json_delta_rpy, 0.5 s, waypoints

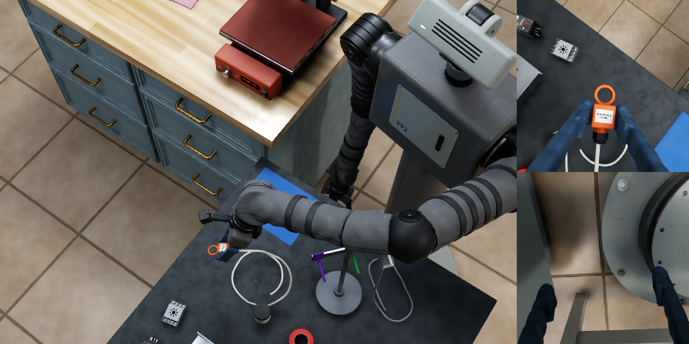R 63 -254 284, 12 0 -99, -32 95 -4, 124. L 595 -143 980, 29 -20 -94, -74 -67 -8, 27. Camera 920 420 2517, -30 -38 -87, -75 66 -3

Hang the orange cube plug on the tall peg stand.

{"left": {"position": {"x": -0.2, "y": 95.9, "z": 73.6}, "rotation": {"roll": -26.6, "pitch": -1.6, "yaw": -24.8}, "grip": 0.00}}
